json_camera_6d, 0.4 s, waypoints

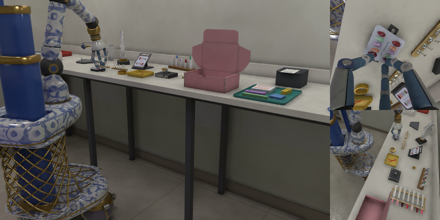R -389 -286 1930, 13 89 45, 60 -43 68, 19, tips 0 -36 147, 7 4 147, -7 4 147. Base. Camera 1153, -1 -95 -30
{"arm": {"position": [-0.389, -0.286, 1.930], "rotation": [-0.790, -0.177, 0.587, 0.599, -0.430, 0.675], "gripper": 0.019, "thumb": [0.000, -0.036, 0.147], "index": [0.007, 0.004, 0.147], "middle": [-0.007, 0.004, 0.147]}, "base": [0.000, 0.000, 0.000]}

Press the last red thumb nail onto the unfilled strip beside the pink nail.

{"arm": {"position": [-0.389, -0.282, 1.932], "rotation": [-0.790, -0.177, 0.587, 0.599, -0.432, 0.674], "gripper": 0.018, "thumb": [0.000, -0.035, 0.146], "index": [0.007, 0.004, 0.147], "middle": [-0.007, 0.004, 0.147]}, "base": [0.000, 0.000, 0.000]}
